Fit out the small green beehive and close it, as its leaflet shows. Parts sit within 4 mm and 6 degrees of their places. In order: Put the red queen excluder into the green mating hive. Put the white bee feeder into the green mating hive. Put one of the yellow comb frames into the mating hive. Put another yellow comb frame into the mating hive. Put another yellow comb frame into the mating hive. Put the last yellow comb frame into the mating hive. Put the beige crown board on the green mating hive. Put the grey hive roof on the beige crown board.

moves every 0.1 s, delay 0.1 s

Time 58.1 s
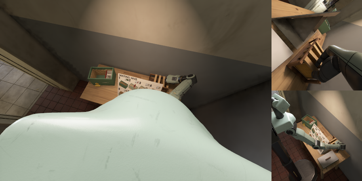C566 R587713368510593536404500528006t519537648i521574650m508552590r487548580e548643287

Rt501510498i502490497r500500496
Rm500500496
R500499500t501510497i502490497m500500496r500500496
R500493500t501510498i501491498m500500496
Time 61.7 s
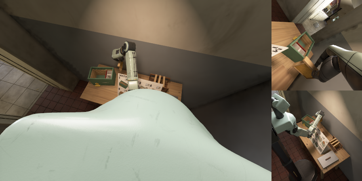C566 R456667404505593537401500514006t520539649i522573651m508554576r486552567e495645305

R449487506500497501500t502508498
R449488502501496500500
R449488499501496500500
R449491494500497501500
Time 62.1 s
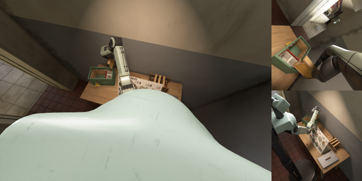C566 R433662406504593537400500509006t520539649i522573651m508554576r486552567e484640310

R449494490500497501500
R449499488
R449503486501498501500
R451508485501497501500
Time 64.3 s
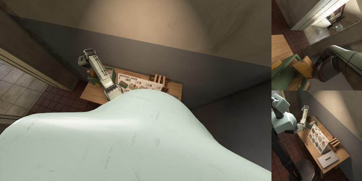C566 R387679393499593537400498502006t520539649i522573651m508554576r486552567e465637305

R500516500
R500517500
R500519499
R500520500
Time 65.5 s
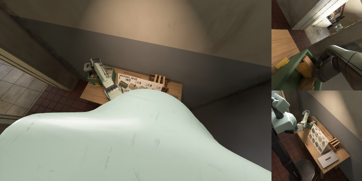C566 R387701393499594535400498502006t520539649i522573651m508554576r486552567e465636305

R501500501
R500500501
R500501501
R500503500501499500500
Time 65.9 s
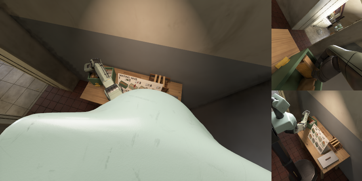C566 R387702393499594535400497503006t520539649i522573651m508554576r486552567e465636306

R500505499503500500500
R500511499
R500516499
R500513500
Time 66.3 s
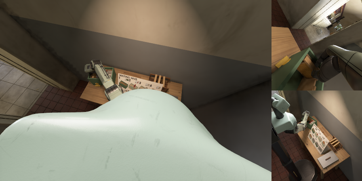C566 R387706393499593538400498502006t521539649i522573650m508554576r486552567e465636306

R500508500
hold
hold
Rt500506499i500494498
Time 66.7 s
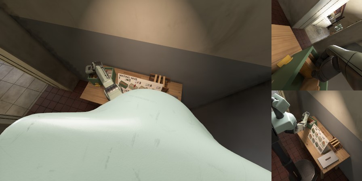C566 R387709393499593538400497502006t521539649i522573650m508554576r486552567e464636306

R500500500t500502499i500498499
Rt500499500i500501500
R500499500
R501498500t500499500i500501500
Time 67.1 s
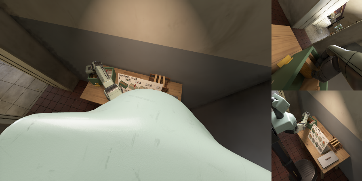C566 R387709393499593538400497502008t520537649i521574650m508554576r486552567e464636306

R501497500i500501500
R501493500t501497500i500503500
R503490499t499503500i500497500m500498514r500497512
R512491499t499506500i500494500
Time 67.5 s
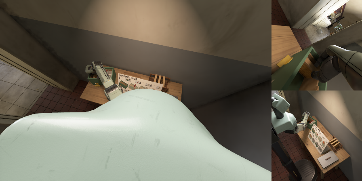C566 R387706393498593538400497502010t521535649i521576651m508554577r486551568e465637305

R519495500t499506500r500498510
R520500500i500498500
R515504500t500504499i501495499m500500499r500501500
R508508500t500501500i500499500m499500500r500500501
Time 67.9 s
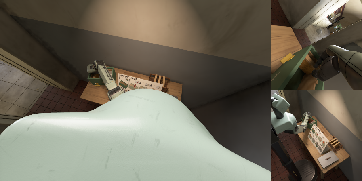C566 R394705393498593538400497502001t520541649i521570651m508552590r487548580e470641302

R501508500t500502499i500497499r500500501
R496505500t500501500i500501500
R494502500i500501500
R493500500m501500500r500500499
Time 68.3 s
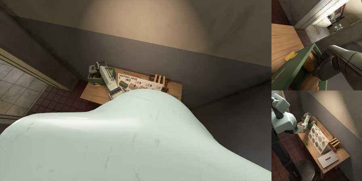C566 R395708393499593538400497502000t520544648i522568650m507552590r487548580e470640303

R494500500
R494500500
R493500500
R493499500
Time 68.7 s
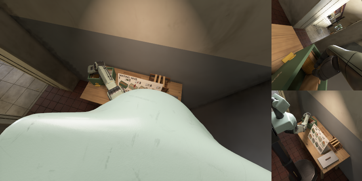C566 R392708393499593538400498502000t520544648i522569650m508552590r487548579e468639304

R494499500
R496500500
hold
hold
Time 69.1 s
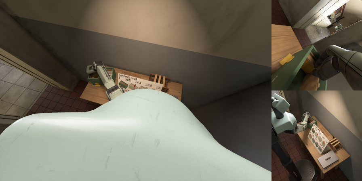C566 R390708393499593538400498502000t520544648i522569650m508552590r487548579e466638304

hold
R501492500t500499500i500501500
R501484500t500497500i500502500
R501476500t500494500i499506500
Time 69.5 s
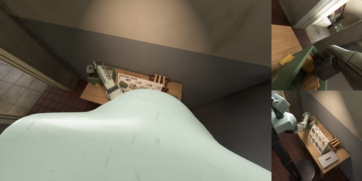C566 R390706393498593538400497502000t520544648i522569650m508552590r487548579e467639304

R504471499t500491500i499508500
R515470499t500492500i499508500
R527473499
R539478498500501500500
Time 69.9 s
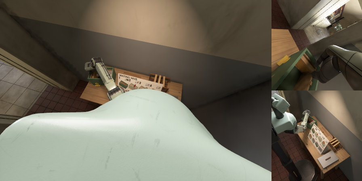C566 R394693393498592538400497502011t519535648i521578650m508552590r487548579e472642301

R548483498
R553489498500502499500
R554492499
R555495499499502499500
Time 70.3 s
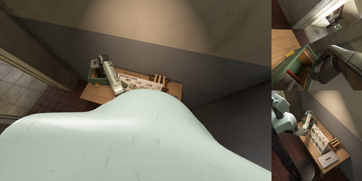C566 R415686392499592539400497504013t520533648i521579650m508552590r487548579e482649295

R555496499
R555498499500501499500
R555499499500502499500
R555499499
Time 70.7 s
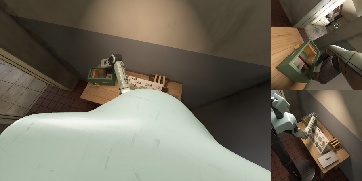C566 R439684391500592539400497506013t520533648i521579650m508552590r487548579e492653291

R555500499500502499500
R555501499
R555501499499502499500
R555501498499502499500
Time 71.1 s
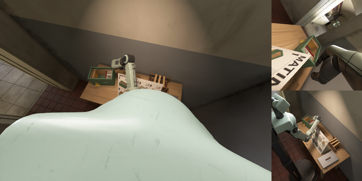C566 R463684390501592539400498509013t520533648i521579650m508552590r487548579e501655288

R555502497500502499500
R555502497500502499500
R555502496500502498500
R555502495500502498500
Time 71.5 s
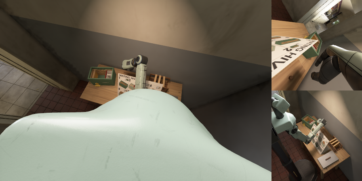C566 R487684389503592539401498511013t520533648i521579650m508552590r487548579e508656286

R555503494500502499500
R554503492500502499500
R554503491500502499500
R554503490500502499500
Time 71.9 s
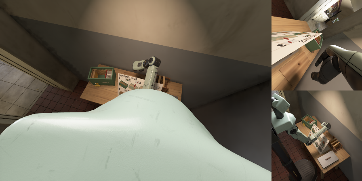C566 R511686385505591540401499514013t520533648i521579650m508552590r487548579e515656284

R553503488499502499500
R553504487499502499500
R552505486500502499500
R552506484500502499500
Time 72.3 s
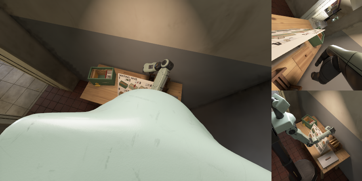C566 R535687380506591540401499517013t520533648i521579650m508552590r487548579e524654283

R551507483500502499500
R550509482
R549511482499501499500
R546514483499502499500
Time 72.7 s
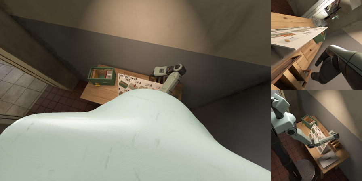C566 R557691372507591540402499518013t520533648i521579650m508552590r487548579e532652283

R542516485
R531518490500501499500
R520519496
R509517500
